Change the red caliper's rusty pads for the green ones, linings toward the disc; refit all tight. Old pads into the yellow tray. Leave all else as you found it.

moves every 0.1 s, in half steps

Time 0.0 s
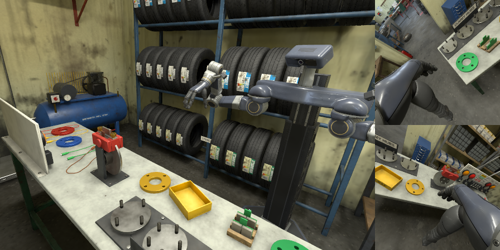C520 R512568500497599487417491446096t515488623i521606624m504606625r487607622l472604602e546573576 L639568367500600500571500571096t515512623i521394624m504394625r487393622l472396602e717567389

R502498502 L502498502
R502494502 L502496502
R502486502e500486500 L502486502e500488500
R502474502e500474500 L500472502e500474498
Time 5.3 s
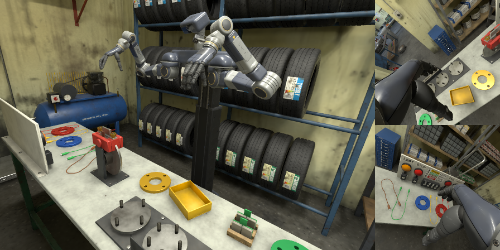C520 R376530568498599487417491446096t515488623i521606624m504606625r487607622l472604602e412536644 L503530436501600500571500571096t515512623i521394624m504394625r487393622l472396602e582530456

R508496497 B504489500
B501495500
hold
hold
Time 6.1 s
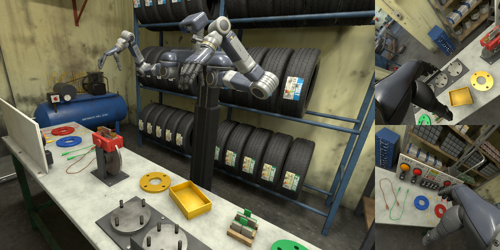C520 R375530569498599488417491446096t515488623i521606624m504606625r487607622l472604602e409536645 L502530436500600500571499571096t515512623i521394624m504394625r487393622l472396602e579530458

Li501500500r500507501l500501500
Li502500500m501500500r500533498l502518507
Lm502500500r502561474l505549500
Li502500500r502555453l507563474
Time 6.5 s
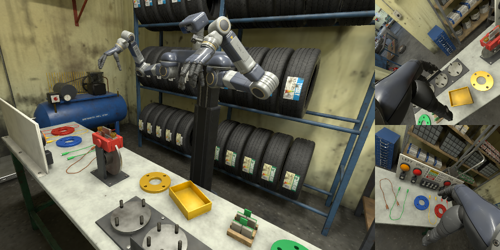C520 R375530569497599488417491446096t515488623i521606624m504606625r487607622l472604602e409536645 L502530437500600500571500571096t515512623i523395624m505394625r486444609l473431608e579530458

Lr504531452l505544455
Lr502508473l503515461
Lr500501491l501501482
Lr500500494l501500493
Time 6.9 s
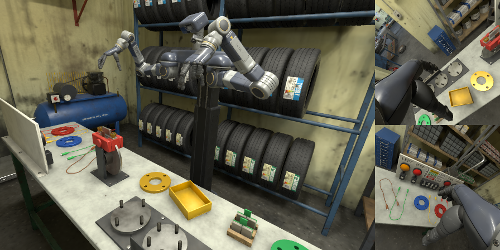C520 R375530569497599488417491446096t515488623i521606624m504606625r487607622l472604602e409536645 L502530437500600500571500571096t515512623i524395624m506394625r490460571l478461564e579530458

Ll501500496
Ri501500500r500494501l500499500 Lr500499497
Ri502500500m501500500r500467498l502482507 Lr500500499
Rm502500500r502438474l505451500
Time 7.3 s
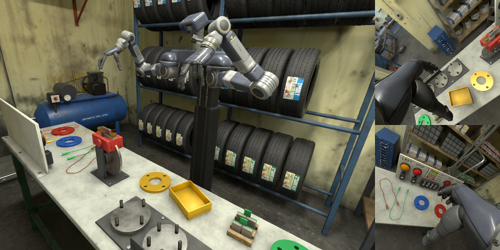C520 R375530569497599488417491446096t515488623i522605624m504606625r487585622l473594607e409536645 L502530437500600500571500571096t515512623i524395624m506394625r490460567l479461560e579530458

Ri502500500m502500500r502444453l507437474
Rr503469452l505456455
Rl503484459
Rl500500480
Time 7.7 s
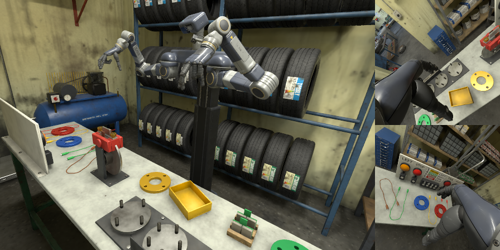C520 R375530569497599488417491446096t515488623i524605624m506606625r490540571l478539564e409536645 L502530437500600500571500571096t515512623i524395624m506394625r490460566l479461560e579530458

Rl501500496
Rr501500498l501500498
R495506497500502500500
R485520486498506500500r500500498
R475534472498510502500r500500498l500500499e484526480
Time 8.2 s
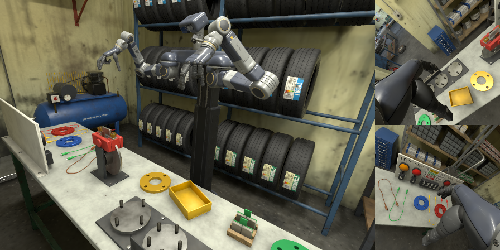C520 R373532567497599487415491447096t515488623i524605624m506606625r490540569l479539561e408537645 L502530437500600500571500571096t515512623i524395624m506394625r490460566l479461560e579530458

R469548459499514504500e478532469
R466562445499514506500e477538463
R468570432497514509500r500501499e476544455
R477576423496512511500e477548449
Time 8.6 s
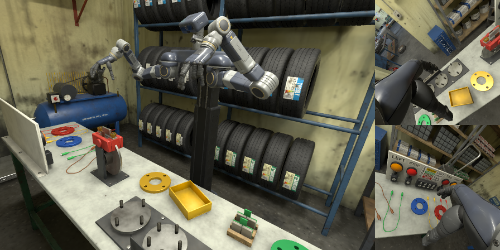C520 R366543557493599487411488455096t515488623i524605624m506606625r490540567l479539560e403545636 L502530437500600500571500571096t515512623i524395624m506394625r490460566l479461560e579530458

R489578413494506515500e483552446
R506574404495502517500e484550444
R522570401493498519500
R536562402491492518500
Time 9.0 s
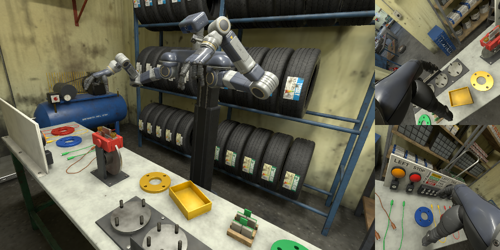C520 R365562534480596483412474459096t515488623i524605624m506606625r490540567l479539560e400556624 L502530437500600500571500571096t515512623i524395624m506394625r490460566l479461560e579530458

R547552409489488516500
R553542420489488516500e502538455
R552532434490488512500e502528463
R542522452491488508500e503522473
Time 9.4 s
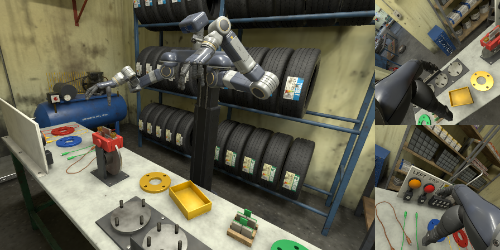C520 R375572515471592473420462454096t515488623i524605624m506606625r490540567l479539560e400565614 L502530436500600500571500571096t515512623i524395624m506394625r490460566l479461560e579530458

R529512471495492505500e503516481
R514504489e501506492
hold
hold
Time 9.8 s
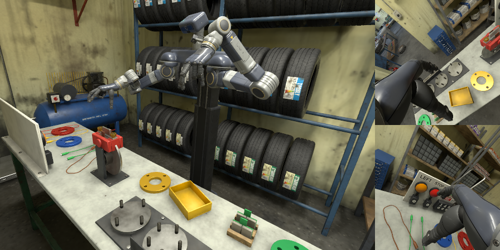C520 R379574511470591470422459452096t515488623i524605624m506606625r490540567l479539560e400566612 L502530436500600500571500571096t515512623i524395624m506394625r490460566l479461560e579530458

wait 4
R501498504
hold
hold
R502498502t500501500i500499500m500499500 L500500502t500499500i500501500m500501500
R507500493498500498500t500509501i500488501m500491500 L490508502502502502500t500491501i500512501m500509500e502496502
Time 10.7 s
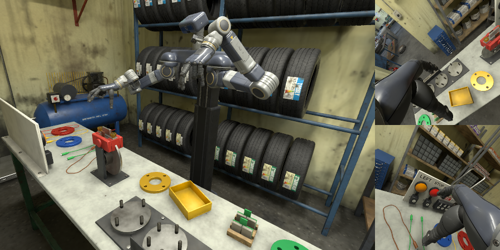C520 R379574511471591470422459452096t515488623i524605624m506606625r490540567l479539560e400566612 L502530436500600500571500571096t515512623i524395624m506394625r490460566l479461560e579530458

R513504482495504495500t500511501i500485501m500488500 L474520502505506507500t500489501i500515501m500512500e505500503
R519506468492508491500t500514501i500487500m500488500 L454536502507512515500t500485501i500513500m500512500e498528498
R524506453490510490500t500512500i500488500m500488500 L436552503506518521500t500488500i500511500m500512500
R529506442488516490500t500512500i500488500m500488500 L422558505496522523500t500487500i500512500m500512500e463586486
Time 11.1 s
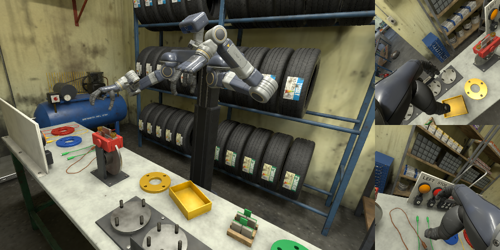C520 R383575504474591467418462459072t515503624i524588625m506592625r490540567l479539560e400569603 L491538437490599505577504564071t515496624i524412625m506408625r490460566l479461560e578536457

R529506434488520490500t500513500i500489500m500488500 L414558509486520523500t500487500i500511500m500512500
R529506430488522488500t500506500i500495500m500489500e504500406 L413558511483518519500t500494500i500505500m501510500
R531506430490522488500t500504500i500497500m500495500e508492403 L411556513484514515500t500496500i500503500m501505500
R529504430492522487500t500503500m500496500e514490404 L409554514492512510500t500497500m500504500
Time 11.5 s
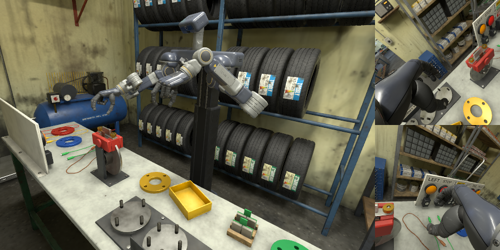C520 R389577487477590463409467476050t515513624i524578625m506578625r490540567l479539560e401569582 L471551438477597497583521551050t515486624i524422625m507421625r490460566l479461560e569552455

R525502433491520483500t500499500i500499500m500499500e520490413 L407552512499510504500t500498500i500502500m500501500r500500499l500500499
R520502440490514479500t500504500i500497500m500497500r500500499l500500499 L406552510505506503500t500493499i500505499m500504499r500499498l500500498
R516504451490508477500t500502500i500499500m500499500 L406550510511506502500t500499500i500501500m500501500r500499500l500500499
R513504457492506475500t500506500i500498500m500497500 L408546510520506501500i500499500r500500501l500500501
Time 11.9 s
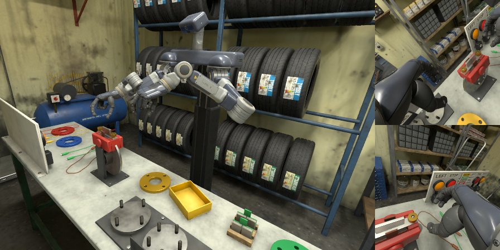C520 R394578473486590459403480489045t515516624i524576625m506576625r490540566l479539559e405567567 L450563440474597503586521546041t515481624i524426625m506424625r490460565l479461559e555557452

R511504459492504475500t500501500i500501500m500501500 L412542509530504499500r500500501l500500501
R510504464490502479500 L420540508536502498500m500499500
R509506468493502481500t500498500 L424538507536502498500
R506510477496502487500 L422538507532502499500e423498501
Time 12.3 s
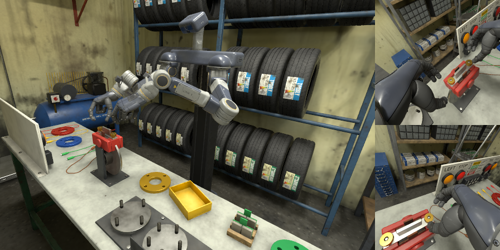C520 R397579465499589455400495492044t515518624i524576625m506577625r490540566l479539559e409567560 L433572442476594525587509548045t515483624i524423625m506423625r490460566l479461560e538559451

R504512487497502494500 L424540509528502499500
R503506495 L447534509516502499500
R502500500 L473524507506500501500
L490512504
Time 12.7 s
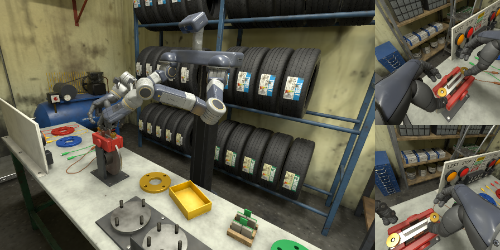C520 R397581462503588453400500493045t515517624i524576625m506577625r490540566l479539559e410567559 L419581444478588542588500547045t515483624i524423625m506423625r490460566l479461560e526560453

R503498504
hold
hold
hold
hold
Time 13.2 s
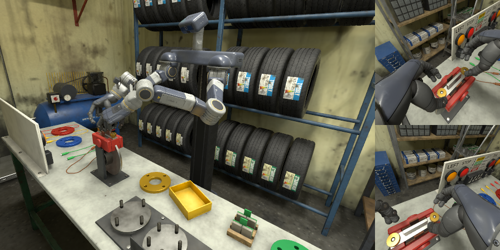C520 R398581462503588453400499493045t515517624i524576625m506577625r490540566l479539559e410567559 L418581444478588542588500547045t515483624i524423625m506423625r490460566l479461560e526560453

L503496504
L503496506
hold
hold
hold
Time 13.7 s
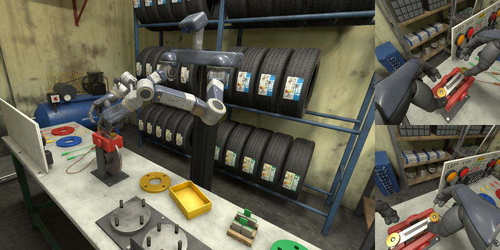C520 R398581462503588453400499493045t515517624i524576625m506577625r490540566l479539559e410567559 L419581444478588541588500547045t515483624i524423625m506423625r490460566l479461560e526560453

R500506502500500498500t500505500i500495500m500495500 L503508504t500495500i500505500m500505500
R501516504e499502504 L503516504
R501526504t500505500i500495500m500495500 L503526504t500495500i500505500m500505500
R500530502t500505500i500495500m500495500 L503532504500498498500t500496500i500504500m500505500
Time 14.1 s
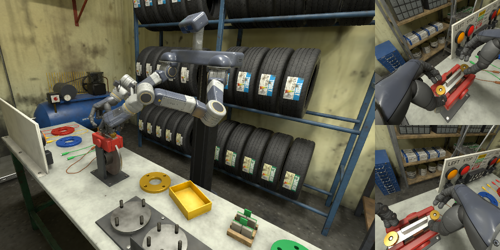C520 R398584462503588453400500493036t515521625i524572625m506572625r490540566l479539559e410568560 L419584445478588542588500547036t515479624i524428625m506428625r490460566l479461560e527562454

R500526502t500504500i500495500m500495500 L501528504t500496500i500504500m500505500
R501518504t500504500i500495500m500495500 L501518504t500496500i500504500m500505500
Rt500505500i500495500m500495500 L501508504t500496500i500504500m500505500
R502502502t500505500i500495500m500495500 Lt500496500i500504500m500505500
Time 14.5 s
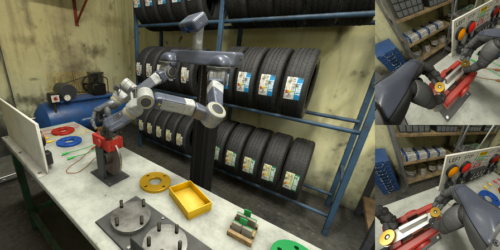C520 R398589462503588453400500493024t515527625i524565626m506565626r490540566l479539559e410571561 L419589445478588541588499548025t515474625i524433625m506434625r490460566l479461560e527564455

Rt500505500i500495500m500495500 L502498502t500495500i500504500m500505500
R502498502t500501500i500499500m500499500 Lt500495500i500505500m500500499
Rt500509498i499496499m500496498r500500499 Lt500499500i500501500m500501500
Rt501518494i498492497m500492496r500500497l500500498 Lt500491498i499504499m500506498r500500499l500500499
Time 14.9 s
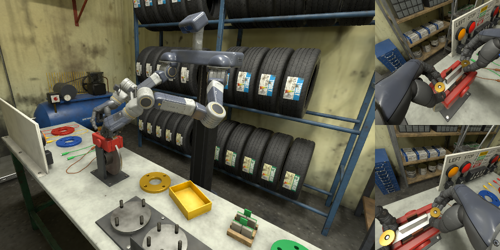C520 R398589462503588453400500493020t515529625i524564626m506564626r490540565l479539559e411571561 L419589445478588541588500548021t515471625i524435626m506435626r490460566l479461560e527564455

Rt502523492i498489496m500489495l501500497 Lt501484494i498507497m499510496r500500497l501500497
R500498502500496500500r500500497 L503500504500498500500t501484495m499509496
R498498502500476500500t502522492i499488496m500488495r500500497l501501497 L503500504500478500500t501484495i499509497m499510496r500500497l501499497
R498498502500456500500t501519494i499490497m499490496 L505498503500456500500i499509498m500510497r500500497l501500497e520502499
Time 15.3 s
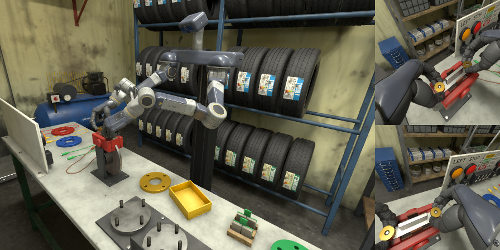C520 R397589462509588454402500480018t517530624i524563625m506563625r491540561l479539555e410571563 L419589445473588539582499558018t514470624i524436625m506436625r490460563l479460556e528565455

R496498503500448498500t501521493i498489497m499489496r500500497l500500498 L507498505500446500500r500500497l500500498
R498498500498444498500t499522492r500500497l500500498e478496536 L505500505500444500500t503485496r500500497l500500498
R498498500498444500500t499523492i498488496l500500498 L505500505500444500500
R500498500498450500500m501492497r499501498l500501498 L505500505500450500500t505482494i498510497m499512495r500499497l500499498
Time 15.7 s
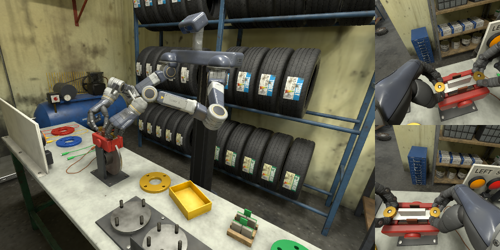C520 R397589462525588461416500446018t517530624i524563626m505562624r491540559l479540553e405571571 L419589445461589526555500583018t514470624i524436625m506436626r490460560l479460554e530567455

R500498500498470500500 L503498504500470500500t504479494i498511497m499512495l500499498
L502498502500488500500t503477492i498512496m500513495r500499498
R504498501500498500500m500492498r500501499l500501499 L502498502m500512495r499499498l500499498
Li498511496
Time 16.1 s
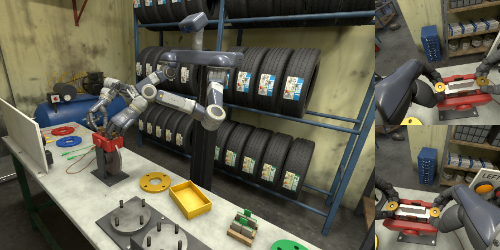C520 R397589462530588464424500436018t517529624i524562625m506562624r490541557l478541552e404570573 L419589445458588520543500590018t515470624i524437625m506437625r490459557l478459551e528568456

Rt498521493i498490497m500493498 Lt502479493i498510497m499511496
Rt499510498i499495499m500497499 Lt501491498i499504499m500505499l500500501
R504498501500498498500t500499500i500501500m501500500r500499501l500499501 Lt500501500i500499500m501500500r501500501
R510498508t500498500i500502500m500502500 L510498510t500502500i500498500m501498500
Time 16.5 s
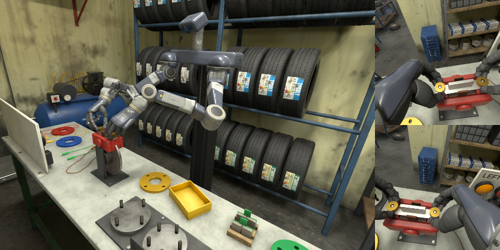C520 R397589462531588464424500435020t517528625i525564626m506563624r490541557l478541552e404570573 L419589445458589520543500590021t515471625i524435626m507436626r490458557l478459552e528568456

R518496519500500500500t500497500i500503500m500503500 L520498521t500503500i500497500m500497500e512502500
R532496507t500496500i500502500m500503500 L535498514t500504500i500498500m500498499
R542498483t500495500i499502499m500502499r500500502l501500502 L548498498t500505500i499500499m499498498r500501502l501501502
R527498467t499497500m501501500r500500504 L532498476i498504498l501502503
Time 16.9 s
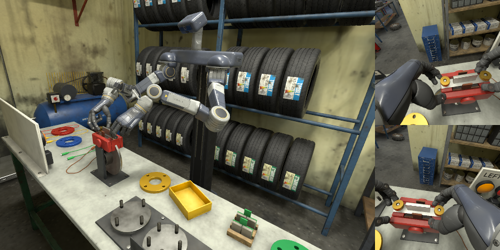C520 R400589462530588464423500436032t517525625i525569626m506574626r490540558l478540553e405571572 L425589446458589520543500590031t515475624i525425627m507432625r491459558l478459552e534569456

R490498463i499501499m501497499r500499504l501499505e499476468 L501498457i498506498r499501506l500501502
R457500487m500498500r500498503e492480489 L472498468l501502503
R452502516t499500500m500499500r500500502l500500503e492496514 L451500500i500500501r500501503l501502503
R458500540r500500502l500500502e493506530 L447500521r500500502
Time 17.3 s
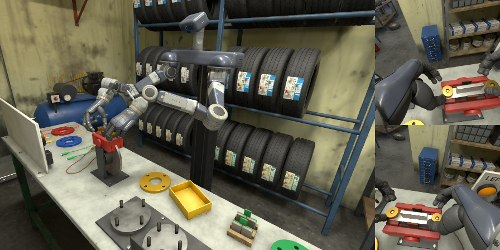C520 R395589459531588465424501435037t519519625i524570625m507571625r490539563l479539558e404568570 L420589440458589520543499590034t511479624i523430625m506429625r490460563l479462557e530567455

R462498549l500500502e492510536 L454498530r500500502l500500502
R484498551t495507498r500500502e495514539 L471500544t507495500
R518500546t498504499 L495502552t506493500r500500502
R540500518t500501500 L526500534t501498500l500499501
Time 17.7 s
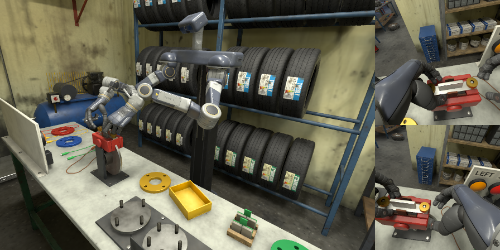C520 R394589469531588464423500436031t515524624i524570625m507570625r490539565l479539559e404571578 L415589450458589520543500590032t516477624i523430626m506429625r490460566l479462558e524567456

R546498482r500501501 L551496499e540508497
R548496459 L561498475m500503500l500499501e552506495
R552496450 L564500471m499510498e552508497
R527498455i500494500 L541500467i499506499m499509498
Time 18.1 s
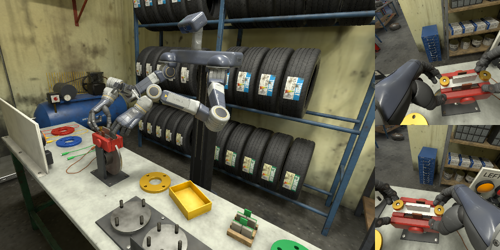C520 R402589460531588464424500436034t515524625i524571625m506574626r490540566l479539559e405571572 L426589445458589520543500590033t516476625i524427626m506430625r490460566l479461559e534569456

R488498464 L503496459i499508498m500502499
R458498489 L469496471i500502499m500499500
R452500518i500501500 L449500501
R458502540i500501500 L449500521i500498501
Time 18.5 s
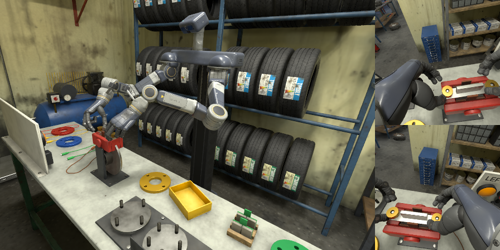C520 R395589459531588464424501435037t519519625i524570626m507570625r490540566l479539559e405569569 L420589441458589520543499590033t511479624i524431625m506430625r490460566l479461559e530567455

R462500549e488506539 L456498530
R484498549t495507499e493510540 L471500542i500499500
R518500546e502518536 L493500552t507493499e492502503
R540500520t499501500e506514513 L526500534t502498500
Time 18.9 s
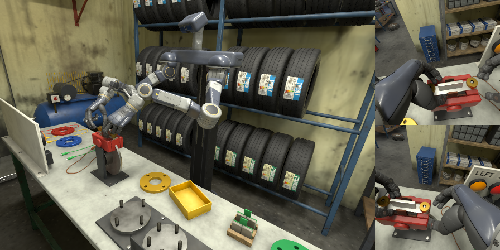C520 R394589469531588464423500436032t515524624i524570626m507570625r490540566l479539559e404572578 L415589450458589520543500590032t516476624i524430625m506430625r490460566l479461559e524566456

R546496482e505500481 L551496499t500499500
R547496457t500499500e505490461 L561498477t499501500
R550496449e508488454 L564500471m498510498
R527498455i501494499e507484458 L541500467i499507499m499510498
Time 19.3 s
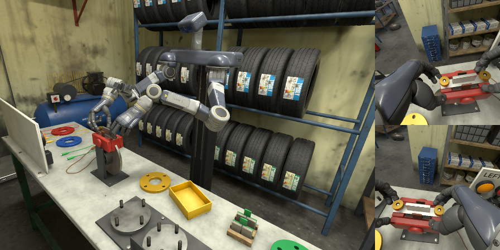C520 R402589460531588464424500436034t514523625i523571626m506574626r490540566l479539559e405571572 L426589445458589520543500590034t516477624i524427626m506430625r490460566l479461559e534569456

R488498466e500480467 L503498457i499508499m500502499
R458498491i500499500e496484489 L471498471i500502500m500499500
R452500518e492496514 L449500501
R458500538 L447498521i500499500
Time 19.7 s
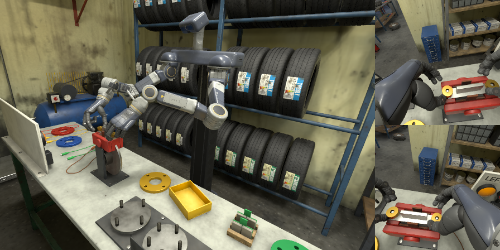C520 R395589459531588465424501435037t518518625i524570626m507570625r490540566l479539559e404568570 L420589441458589520543499590034t511479624i524430625m506430625r490460566l479461559e530566455

R463498547 L456496530
R486498549t496507499 L471500542t507495500
R518500548 L495502552t506493500
R540500520t500501500 L526500534t501498500e518510501
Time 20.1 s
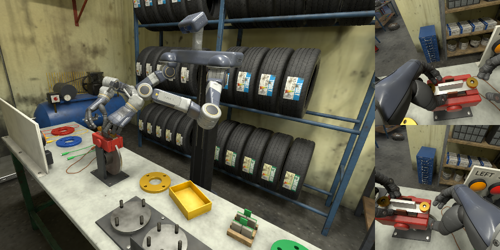C520 R393589468531588464424500435032t514524624i524570626m507570625r490540566l479539559e404572578 L414589449458589520543500590032t516477624i524430625m506430625r490460566l479461559e524567456

R546496482 L551496499e542506495
R547496457 L563498477
R552498448 L564500471m499510497
R527498455e503480461 L541500465m500510497
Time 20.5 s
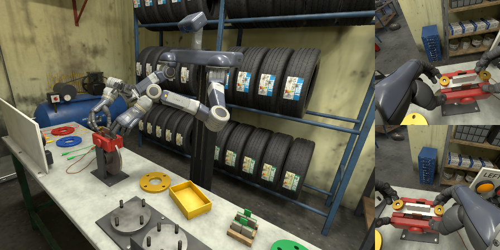C520 R402589460531588464424501436034t515523625i524571626m506574626r490540566l479539559e405571572 L426589445458589520543500590033t516476624i524427626m506430625r490460566l479461559e534569456

R488498464e497474470 L503496457i498508499m500502499
R458498489 L471496473i499502500m500499501
R454500518 L450500503
R458500540 L447500521i500499500
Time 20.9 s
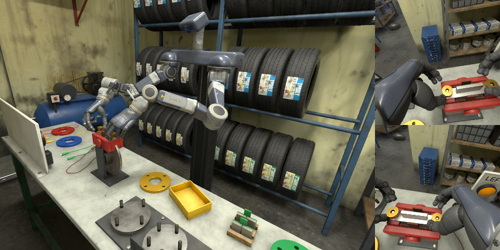C520 R395588459531588465424501435037t518519625i524570626m507570625r490540566l479539559e405568569 L420589441458589520543499590034t511479624i523430625m506430625r490460566l479461559e530566455

R462498549 L456498528
R484498549t496507499 L471500542e472494503
R520500545 L495500552t506493500
R542500519t500501500 L526500534t501498500
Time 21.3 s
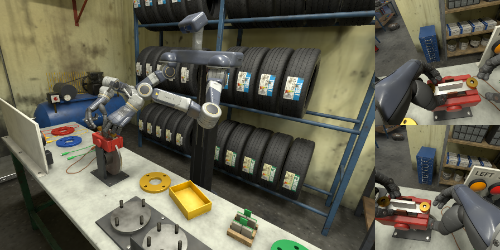C520 R393588468531588464424500435032t515524625i524570626m507570625r490540566l479539559e404572578 L414589449458589520543500590032t515477624i523430625m506430625r490460566l479461559e524566456

R546496482e503496481 L551498499
R545496458e503486461 L561498477
R552498448e506486454 L564500471m498509497
R529498454 L541500465i499506499m499510497
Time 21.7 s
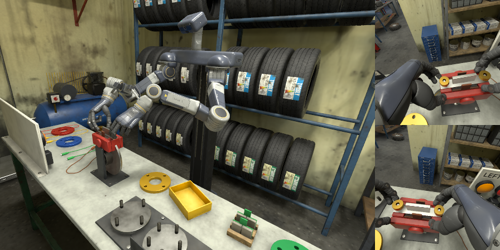C520 R402588460531588464424500436034t515524625i524571626m506574626r490540566l479539559e405571572 L425589445458589520543500590033t515476624i524427625m506429625r490460566l479461559e534569456

R488498464 L505496457i499508499m500502499
R456498489 L471496473i500502500
R452500518 L450500503m500498501e457480495
R458500540 L447500521
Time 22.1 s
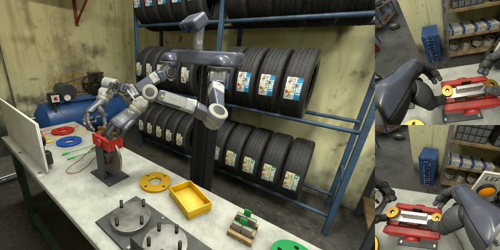C520 R395588459531588464424501435037t519518625i524570626m507570625r490540566l479539559e405568569 L420589441458589520543500590034t511479624i524430625m506430625r490460566l479461559e530566455

R462498549 L456498526i500499500
R472498537t495507498 L465500522
Rt498504499 L481500509t506493500
R498500502t500501500 Lt502497500
